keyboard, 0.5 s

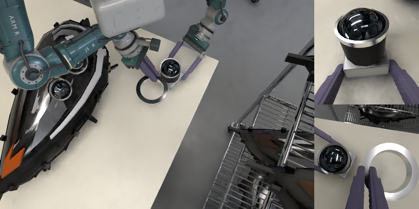R -14 812 375, 42 89 -18, -38 0 -93, 6. L 60 932 455, -56 57 -59, -73 0 69, 72. Camera 951, -1 94 33, 100 1 0

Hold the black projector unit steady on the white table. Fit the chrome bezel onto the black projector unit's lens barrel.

R> d41 f4 w86 q15 x6 L> x6
